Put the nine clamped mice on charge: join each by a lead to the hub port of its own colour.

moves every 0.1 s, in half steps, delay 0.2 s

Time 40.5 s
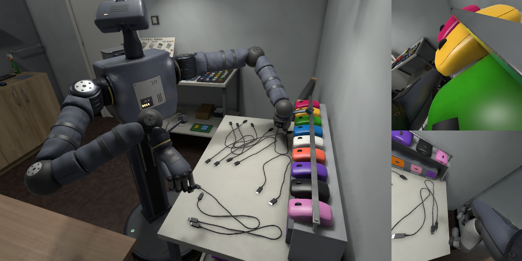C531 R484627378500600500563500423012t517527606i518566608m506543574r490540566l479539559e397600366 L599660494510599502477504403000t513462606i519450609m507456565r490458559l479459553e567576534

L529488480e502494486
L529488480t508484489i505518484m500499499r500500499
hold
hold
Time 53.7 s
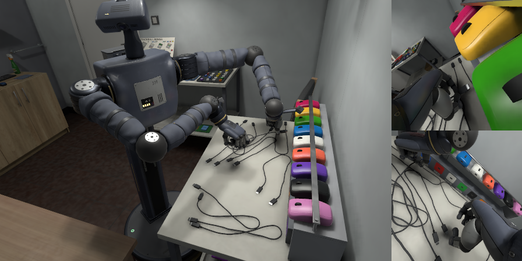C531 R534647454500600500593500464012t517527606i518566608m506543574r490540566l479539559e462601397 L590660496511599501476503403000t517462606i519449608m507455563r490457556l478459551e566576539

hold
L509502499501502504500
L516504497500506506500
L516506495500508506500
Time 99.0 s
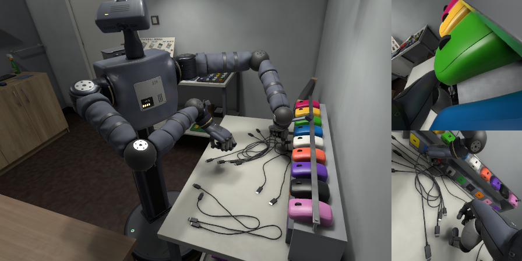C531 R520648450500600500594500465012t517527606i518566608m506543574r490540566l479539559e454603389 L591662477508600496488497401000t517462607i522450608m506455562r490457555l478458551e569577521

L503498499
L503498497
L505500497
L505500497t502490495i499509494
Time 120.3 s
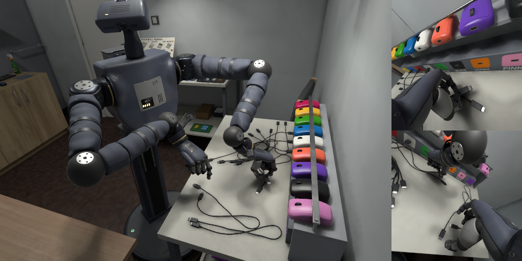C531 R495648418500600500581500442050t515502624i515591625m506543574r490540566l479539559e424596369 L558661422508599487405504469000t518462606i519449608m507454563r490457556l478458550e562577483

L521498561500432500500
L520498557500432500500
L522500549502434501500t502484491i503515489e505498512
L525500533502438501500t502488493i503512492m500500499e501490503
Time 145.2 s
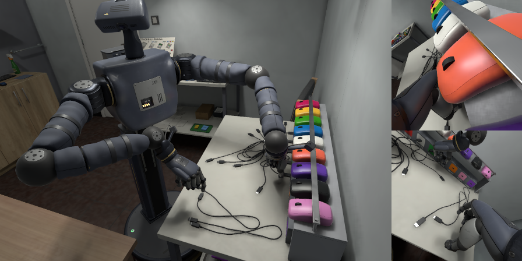C531 R488647400500600500593500464050t515502624i515591625m506543574r490540566l479539559e398588363 L572660421508599486474488404000t517462607i519449609m507455563r490457556l478458551e558581476

hold
R523496505500506500500 L502500501
R549490511500516500500 L500500500t503488493i503510491m500500502r500501502l500501501
R574486517499524502500 L500502500t501500497i500497497m500501507r500502505l501501503
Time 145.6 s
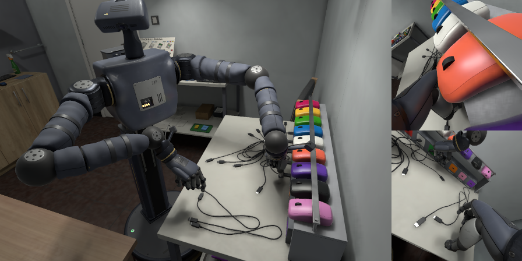C531 R488647400500600500593500464050t515502624i515591625m506543574r490540566l479539559e398588363 L572660421508599485474488404000t517462607i519449608m507455563r490457556l478458551e558581476

R590480522499530502500 L497500503t501509499i499487499r500504507l501503506
R601476525500534500500 L482488509t500510500i498486500r500502507l501502507
R605474527500536500500 L467478517500496500500t500510502m500500502
R603476526500534500500 L460474540502478501500t500504501m500501505r500499503
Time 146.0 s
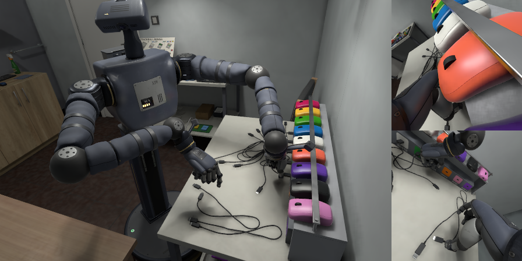C531 R505644404499600500585500447050t515502624i515591625m506543574r490540566l479539559e418590365 L572660421508599485474488404002t518466605i519441607m507456569r490460562l479461555e558581476

R595476524499532497500 L463478564504454501500t500501500i500499500r500500502l500500501
R576482520499526497500 L478486577503436503500i500501500
R555486513498520499500 L491494583505426506500i500501500
R529494507 L497500583506422506500
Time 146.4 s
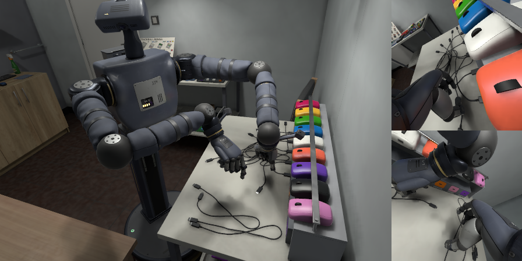C531 R526639410500600500569500427050t515502624i515591625m506543574r490540566l479539559e443589376 L564654431511599489497489401011t517472607i517434608m507457574r490460566l479461559e561579482

L501504582506422506500
L504504581505422506500e520504584
L503502583503422505500e517500593
L503502583502422507500e511500606
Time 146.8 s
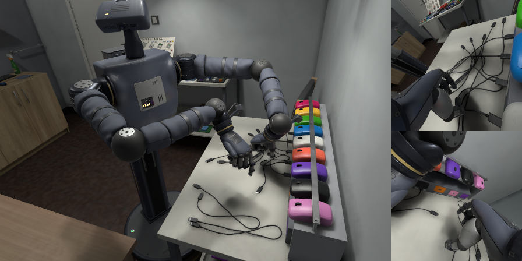C531 R532638411500600500564500423050t515502624i515591625m506543574r490540566l479539559e451588381 L564655449511599499552493415011t517472606i517435608m507457574r490460566l479461559e566581497

L505504583502422507500
L505504583500422506500
L503504583498422506500
L503502583498422506500
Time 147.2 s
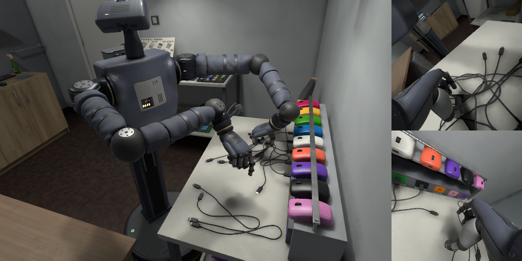C531 R532638411500600500564500423050t515502624i515591625m506543574r490540566l479539559e451588381 L565655468505600505591497459011t517472606i517435608m507457574r490460566l479461559e569581520

L503502583498424506500
L505502579496428505500
L504504573496434505500
L503502558497446503500
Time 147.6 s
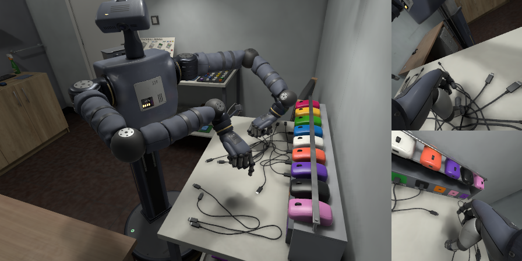C531 R532638411500600500564500423050t515502624i515591625m506543574r490540566l479539559e451588381 L565656486498600505599501516011t517472606i517435608m507457574r490460566l479461559e563580547

L501502542497460501500
L500500521499478502500
L500500506
hold
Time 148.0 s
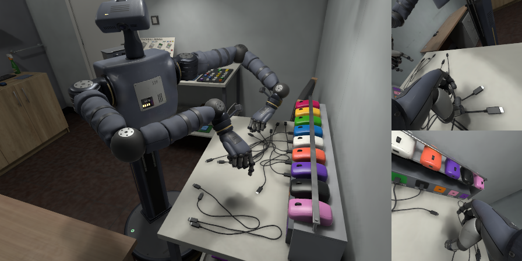C531 R532638411500600500564500423050t515502624i515591625m506543574r490540566l479539559e451588381 L566656497495600501586504551011t517472606i517435608m507457574r490460566l479461559e553578565

hold
L491518514500498500500
L485538527
L486548525498498499500
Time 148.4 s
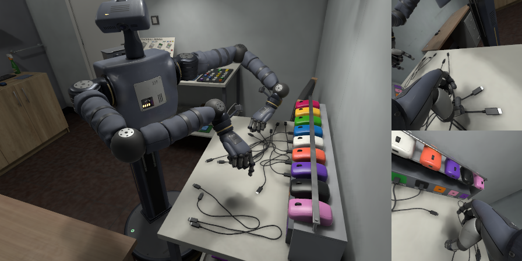C531 R532638411500600500564500423050t515502624i515591625m506543574r490540566l479539559e451588381 L566657497495600501585504552011t517472606i517435608m507457574r490460566l479461559e553578566

L492548512
L499536504501498498500
L500522500
L498518499500500500500
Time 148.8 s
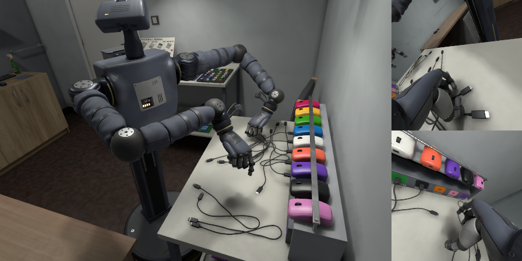C531 R532638411500600500564500423050t515502624i515591625m506543574r490540566l479539559e451588381 L563667502495600501585504553011t517472606i517435608m507457574r490460566l479461559e552579567

L498518499
hold
hold
L499512502t500500502
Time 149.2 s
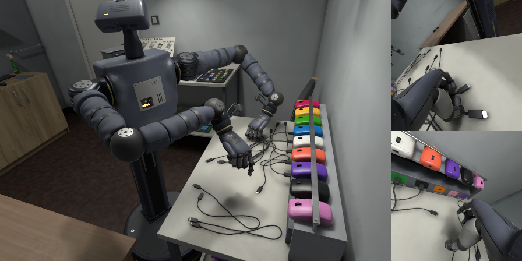C531 R531637411500600500564500423050t515502624i515591625m506543574r490540566l479539559e451588381 L563669502496600501584503554011t517471605i518435607m507457574r490460566l479461559e553579566

hold
Lt500497502i500503501
Lt500496502i500504501
Li500504501
Li500504501
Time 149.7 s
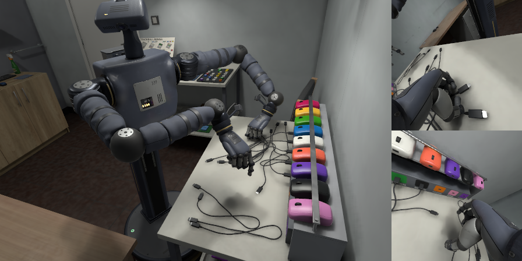C531 R531638411500600500564500423050t515502624i515591625m506543574r490540566l479539559e451588381 L563669502496600501584503554009t517471605i518436607m507457574r490460566l479461559e553579566

Lt500497501i500504501
Li500504501
Lt500497501i500504501
Lt500497501i500504501
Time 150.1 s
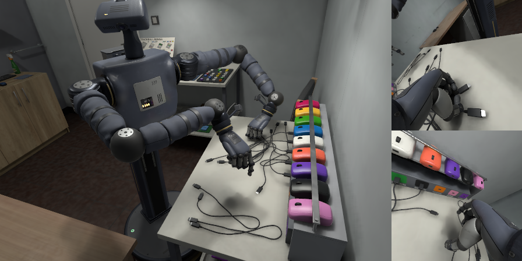C531 R532638411500600500564500423050t515502624i515591625m506543574r490540566l479539559e451588381 L563669502496600501584503554004t517468605i518441607m507457574r490460566l479461559e553579566

Lt500497501i500504501
Lt500497501i500504501
Lt500497501i500504501
Lt500497501i500504501
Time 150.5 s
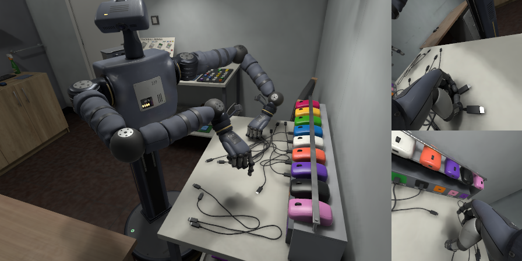C531 R531638411500600500564500423050t515502624i515591625m506543574r490540566l479539559e451588381 L563669502495600501584504554000t517465605i519445607m507457574r490460566l479461559e553579566

L501514503t501499499i501502499
Lt502492496i502508496m500500498r500499498l500499498
Lt502486492i503513492m500500497r500500497l501500497
Lt502484492i502514492m500500497r500500497l501499497
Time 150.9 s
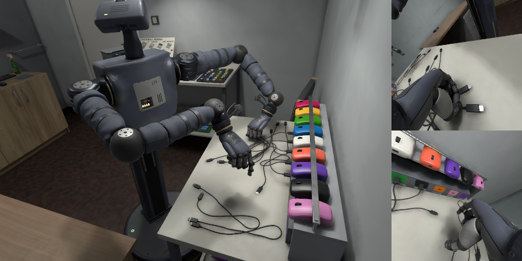C531 R531638411500600500564500423050t515502624i515591625m506543574r490540566l479539559e451588381 L563669501495600501584504554000t517463605i520447607m507457574r490460566l479461559e553579566

Lt502488494i501511494m500500497r500500497l501499498
Lt502491496i501508496m500500497r500500497l500500498
Lt501494498i501505498m500500497r500500497l500500498
Lt501497500i500502500r500499498
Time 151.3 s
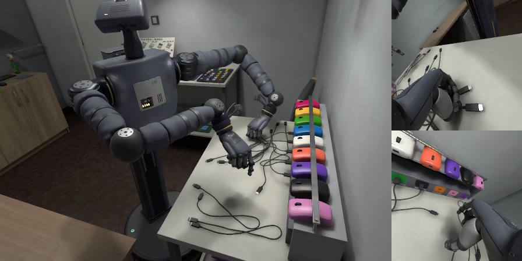C531 R531638411500600500564500423050t515502624i515591625m506543574r490540566l479539559e451588381 L563670502495600501584504554000t517463604i519449606m507457570r490460562l479460556e553579566

hold
Lt501498500m500500501r500499501l500500501
hold
hold
hold
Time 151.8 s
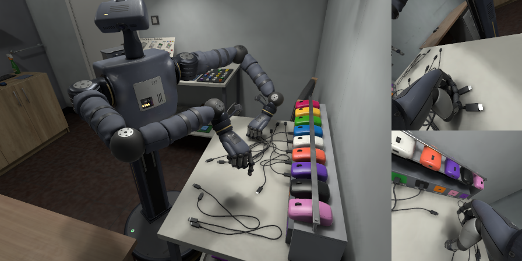C531 R532638411500600500564500423050t515502624i515591625m506543574r490540566l479539559e451588381 L563670502495600501584504554000t517463604i519449606m507457568r490459560l479460555e553579566

Lm500500501r500500501l500500501
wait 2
L502494501
L501476498500504500500
L491454482500520500500t501496499
L481440467500540500500t501495498i501504498
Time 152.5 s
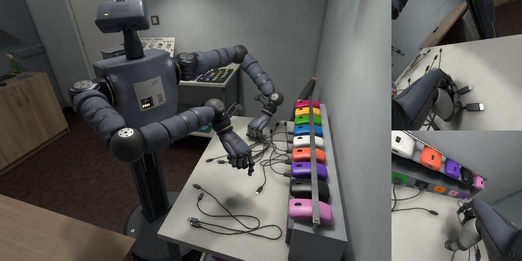C531 R532638411500600500564500423050t515502624i515591625m506543574r490540566l479539559e451588381 L563668502495600501585504553000t517463605i519448607m507457570r490459562l478460556e553579566

L473444454498556499500
L469456446498566499500t501494498i501505497e540502439
L470464442500570500500i501506497m500499499r500500499l501500499
L472466441500570500500t501493497
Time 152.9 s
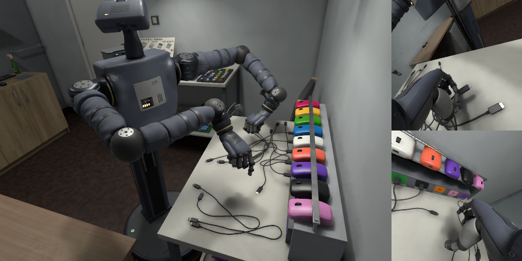C531 R532638411500600500564500423050t515502624i515591625m506543574r490540566l479539559e451588381 L559657494496600501597504523000t518463605i520448607m507457570r490459562l478460556e555579562

L474468442498570499500t501492497i502507496m500499498r499500498l500499498
L479468439498570499500t501492496i501508495m500500497r499500497l500500498
L488468438500570500500l500499498
L499470435499570502500i497507496m500500497r500499497l500499498e521490393
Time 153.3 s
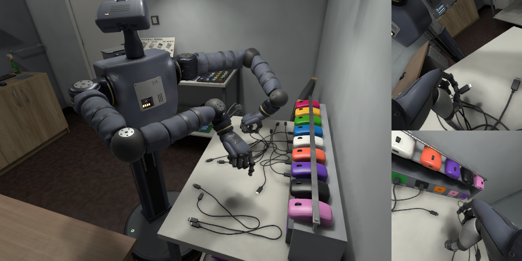C531 R532638411500600500564500423050t515502624i515591625m506543574r490540566l479539559e451588381 L553650481497600502595503470000t518462606i523448608m507456568r490459560l479460555e564580545

L511470432499570502500t501491495m500500497l500499498e513484391
L518472430500568500500e506482395
L527474427498568499500t502490495i496507496m500499498r500499498e497468396
L539474424497570501500t503488494i497508495l500500499e489448396
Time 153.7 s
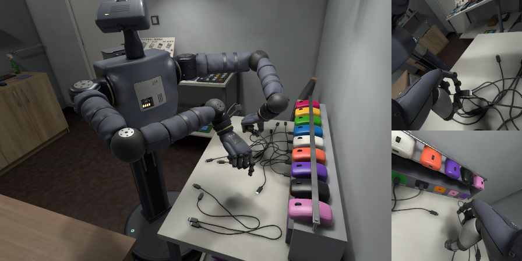C531 R532638411500600500564500423050t515502624i515591625m506543574r490540566l479539559e451588381 L554643467498600503567504425000t516462606i525450607m507456564r490458557l478459552e569578522

L545472424499570502500t504487493i498510494e480440397
L546474428500570500500t504486491i500513491e473438412
L541480442500570500500t505485491i503514490e475454433
L540486454498564499500t505484490
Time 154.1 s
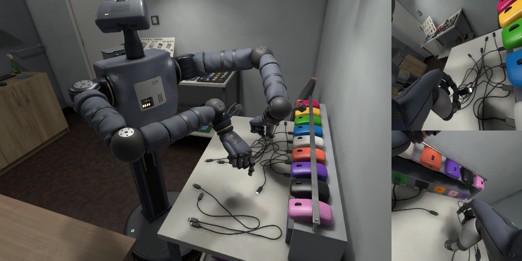C531 R532638411500600500564500423050t515502624i515591625m506543574r490540566l479539559e451588381 L563637451498600503520504402000t514462607i519449608m507455563r490457556l478459551e566568499

L539494470498548499500i503515489m500500501r500500501l501500501
L535500484500530500500t505483489
L519502493500514500500t505484490
L505500497t504488493i502511492m500500499r500499499l500500499
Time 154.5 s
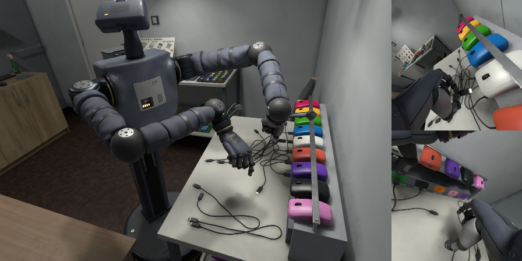C531 R532638411500600500564500423050t515502624i515591625m506543574r490540566l479539559e451588381 L571635442499600504479504402000t515461607i519449608m507455563r490457556l478459551e563562489

Lt504491495i502509494
hold
hold
L502500501499496504500i502508495
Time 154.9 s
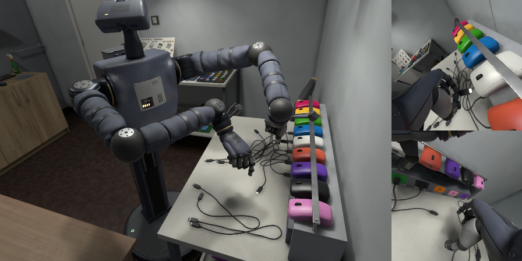C531 R532638411500600500564500423050t515502624i515591625m506543574r490540566l479539559e451588381 L573635441499600504475504403000t514462607i519449608m507455563r490457556l478459551e562562488

L504498501500490508500
L503496503501486511500
L503496503500486513500t503494497i501505497m500500501r500501501l501500501
L503496503500488513500t504495497m500501503r500501502l501500502
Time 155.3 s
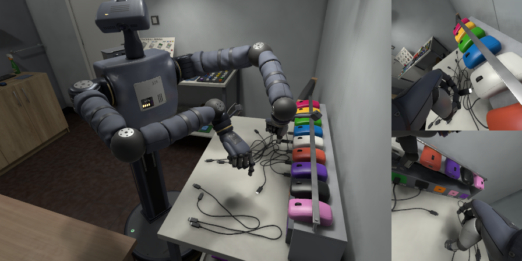C531 R532638411500600500564500423050t515502624i515591625m506543574r490540566l479539559e451588381 L573634441495600503480502402000t514462607i519449608m507455562r490457556l478459551e563562489

L504496501501488511500m500501504r500501503l501501503e497496495
hold
Lm500500503r500501502l500501502
hold
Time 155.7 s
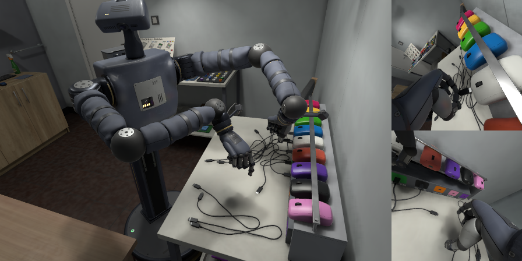C531 R532638411500600500564500423050t515502624i515591625m506543574r490540566l479539559e451588381 L574633442487599503489502401000t515462607i519449608m507456566r490458558l479459553e563563488

Lt503493497i501506497m499500500
hold
L501500498498498499500t503492496i501507496m500500498r500499499l500499499
L501502496
L503502497t504490495i502508495m500499498r500499498l501499498
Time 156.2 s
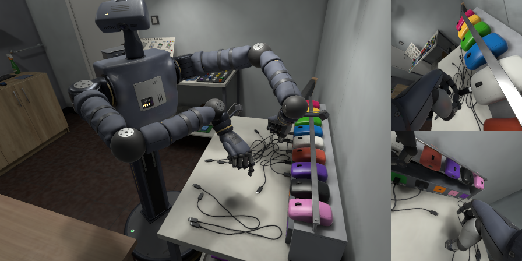C531 R532638411500600500564500423050t515502624i515591625m506543574r490540566l479539559e451588381 L574633442487599503489502401000t515462607i519450608m506456567r490459560l478460554e562562488

hold
L503500499i502508494m500499498r499499498l500499498
L503502499
L503500499
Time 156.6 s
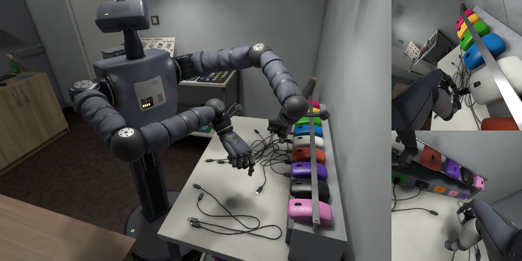C531 R532638411500600500564500423050t515502624i515591625m506543574r490540566l479539559e451588381 L574634441487599502490501401000t515462607i519450608m506455565r490457558l479459552e562563488

L503498499
L504498499t504489494i502509494m500500499r500500499
L507500498t504487492i502511492
L509500497t504485491i503512491
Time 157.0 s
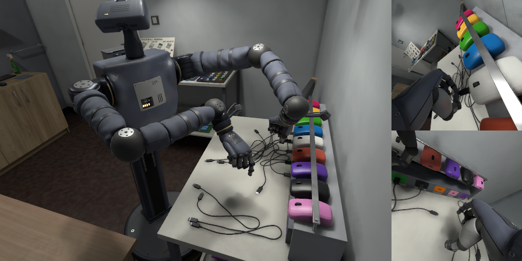C531 R532638411500600500564500423050t515502624i515591625m506543574r490540566l479539559e451588381 L575634441487599502490501401000t515462607i519450608m507455564r489457557l478458551e562563487

L509500497i503513490
Lt505484491
Lt505484490i503514489m500500501
Lt505483490i504515489r500500501
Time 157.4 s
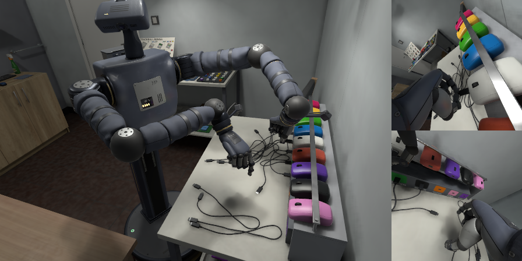C531 R532638411500600500564500423050t515502624i515591625m506543574r490540566l479539559e451588381 L575634441487599502490501401000t515462607i519449608m507455563r490457556l478458551e562563487

Lt505483489i504515488
Lt505482488i504516487
L507498498
Lt505481487i504517486r500500499
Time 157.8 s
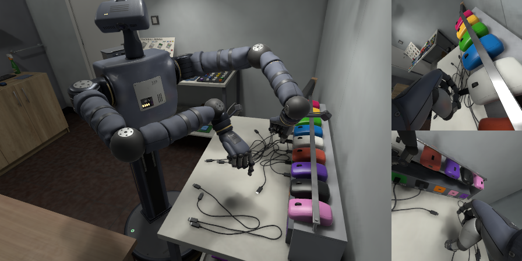C531 R532638411500600500564500423050t515502624i515591625m506543574r490540566l479539559e451588381 L575634441487599502490501401000t515461607i519449609m507455563r490457557l478458551e562563487

L508498496
L508498496
R503500499 L508498496
L508496496
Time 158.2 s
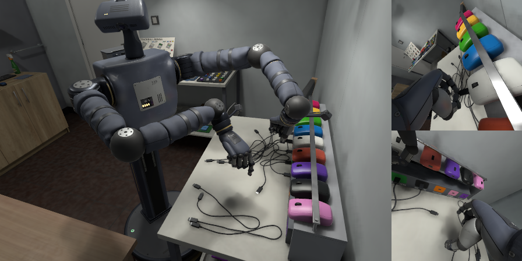C531 R532638411500600500564500423050t515502624i515591625m506543574r490540566l479539559e451588381 L575634441487599502490501401000t515461607i519449609m507455563r490457556l478458551e562563487

hold
L505500497502500501500
hold
hold
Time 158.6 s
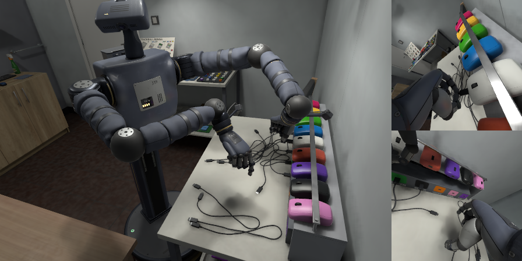C531 R532638411500600500564500423050t515502624i515591625m506543574r490540566l479539559e451588381 L576633440487599502490501401000t515461607i519449609m507455563r490457556l478458551e562563487

R490500518500492500500 L502498501m500500499
R477500539500480500500 L500500500t505487491i503511491m500501501r500501502l500501501
R466500561500468500500 L500500500t503499497i500497497m500503505r500504504l501501503
R457500577502458501500e485506489 L497496501t503508499i499488499m500501509r500502508l501502507
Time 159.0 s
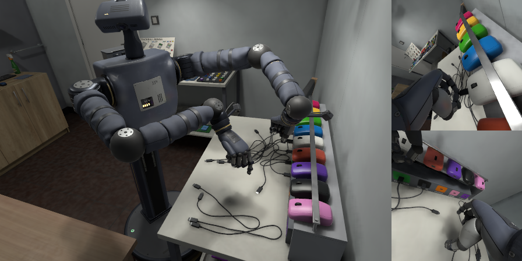C531 R530638414500600500567500426050t515502624i515591625m506543574r490540566l479539559e451588381 L576633440486599503490502401000t515461607i519449609m507455563r490457556l478458551e562563486

R451500583502454501500e488506492 L487480507t503510500i498487500m499500508r500501507l501502506
R453500582500456500500e492504493 L479468519499496497500t502511501i498488501
R462500568500464500500 L482486551500482487500t500504501i499496501m500500502r500500502l500501502
R472500550500474500500 L488512584500470479500m500500502l500500502
